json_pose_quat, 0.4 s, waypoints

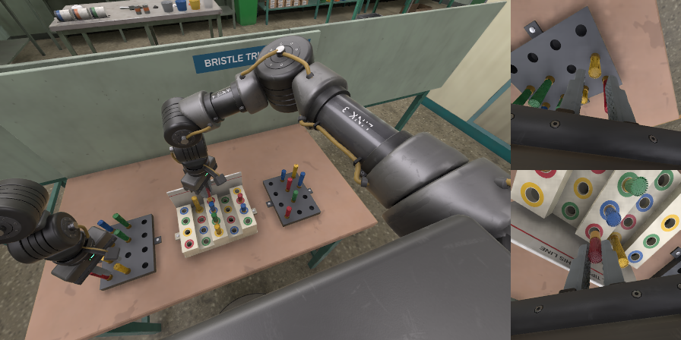R 507 6 130, 0 0 -100, -74 67 0, 16. L 380 294 108, 0 0 -100, -77 64 0, 27. Base. Camera 122 -24 689, 58 -21 -79, -34 -94 0
{"right": {"position": [0.507, 0.006, 0.130], "rotation": [0.002, 0.407, -0.913, 0.001], "gripper": 0.016}, "left": {"position": [0.380, 0.294, 0.108], "rotation": [0.000, 0.425, -0.905, 0.002], "gripper": 0.027}, "base": [0.000, 0.000, 0.000]}

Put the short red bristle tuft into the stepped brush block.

{"right": {"position": [0.506, 0.005, 0.126], "rotation": [0.000, 0.407, -0.913, 0.000], "gripper": 0.000}, "left": {"position": [0.380, 0.293, 0.105], "rotation": [0.000, 0.426, -0.905, 0.001]}}
